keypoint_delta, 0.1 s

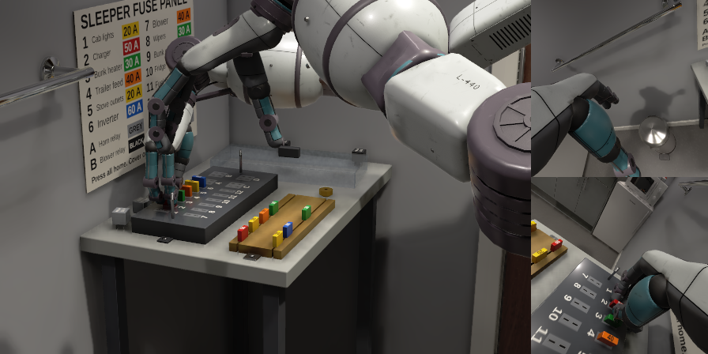R -178 534 1522, -4 100 -4, -38 -6 -92, 2, tips 21 47 152, 34 70 154, 9 70 154. L -61 310 1111, 0 100 0, 100 0 1, 119, tips 21 13 152, 30 -130 154, 6 -130 154. Base. Camera 1408, 0 31 95, 100 1 0

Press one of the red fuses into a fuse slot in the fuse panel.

R500501500498500496502501504t501503499i499498499m501498500 L498498501500500500500500500 B500500500
